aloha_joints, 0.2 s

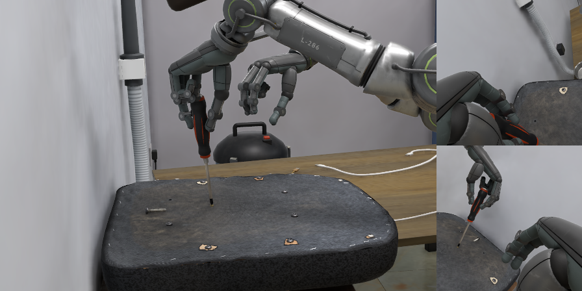R joints 48 12 81 48 -67 -18, 829 -82 374, 27 41 -87, 70 54 47, 44, tips 18 24 148, 28 86 149, 8 86 149, -12 48 79, -26 47 71. L joints 70 17 49 34 -77 -24, 915 173 410, 10 -1 -99, -82 57 -9, 19, tips 18 -37 148, 28 -73 149, 7 -75 149, -12 -48 74, -25 -47 66. Torso joints 480. Camera 677 1450 672, 16 -96 -23, -99 -15 -4
[1.218, 0.293, 0.854, 0.596, -1.350, -0.424, 0.17, 0.018, -0.037, 0.148, 0.028, -0.073, 0.149, 0.007, -0.075, 0.149, -0.012, -0.048, 0.074, -0.025, -0.047, 0.066, 0.833, 0.209, 1.412, 0.836, -1.177, -0.315, 0.39, 0.018, 0.024, 0.148, 0.028, 0.086, 0.149, 0.008, 0.086, 0.149, -0.012, 0.048, 0.079, -0.026, 0.047, 0.071, 0.480]

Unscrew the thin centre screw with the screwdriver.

[1.161, 0.253, 0.998, 0.381, -1.381, -0.126, 0.04, 0.019, -0.055, 0.142, 0.027, -0.065, 0.147, 0.007, -0.064, 0.145, -0.012, -0.048, 0.071, -0.025, -0.048, 0.063, 0.834, 0.209, 1.410, 0.837, -1.176, -0.316, 0.39, 0.018, 0.024, 0.148, 0.028, 0.086, 0.149, 0.008, 0.087, 0.148, -0.012, 0.048, 0.078, -0.025, 0.047, 0.071, 0.480]
